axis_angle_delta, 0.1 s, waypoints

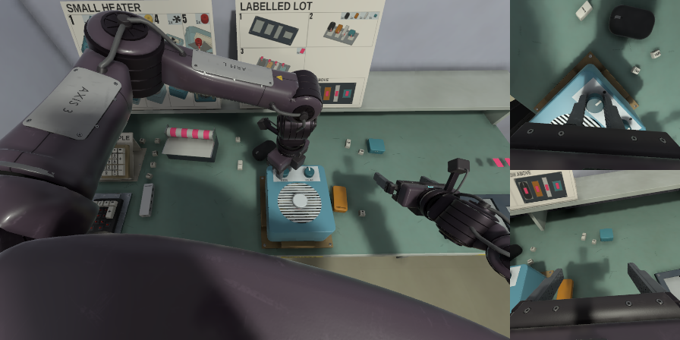R 479 -294 179, 76 12 -65, 15 -99 0, 110. L 460 11 126, 0 0 -100, 83 -55 0, 29. Base. Camera 120 13 701, 49 12 -86, 24 -97 0

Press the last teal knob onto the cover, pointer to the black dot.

right position: 0.0 0.0 0.0; rotation: -0.27 -0.72 0.64 0.3
left position: 0.0 0.1 -0.2; rotation: -0.45 0.51 0.73 0.6; gripper: 3.8
base: 0.0 0.0 0.0
